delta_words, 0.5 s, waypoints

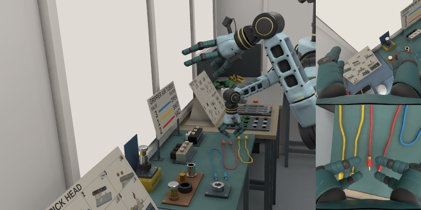R 336 692 1723, 0 100 0, -100 0 -4, 24, tips 19 -20 109, 19 20 109, -19 20 109, -19 -20 109. L 119 178 1042, -73 48 49, 68 41 61, 112, tips 19 66 131, 19 -66 131, -19 -66 131, -19 66 131. Base. Camera 737, -2 27 96, 100 7 0

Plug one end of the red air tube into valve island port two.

R left 3 down 52 away 3 cw 1 close 1t500500500i500500500m500500500r500500500 L right 0 tipaway 0 B500500500
